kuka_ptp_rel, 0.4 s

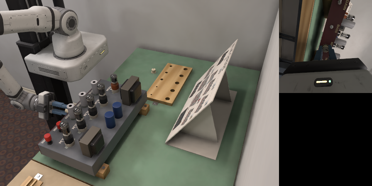R joints 97 65 129 76 84 54, 239 -295 60, 99 13 -5, 0 38 92, 19. Torso joints 534. Base. Camera 902 -896 795, -36 69 -62, 90 42 -6

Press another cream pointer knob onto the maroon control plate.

PTP_REL {A1 -2.83, A2 -0.01, A3 0.15, A4 2.79, A5 0.57, A6 -0.28}
GRIP(0.0)
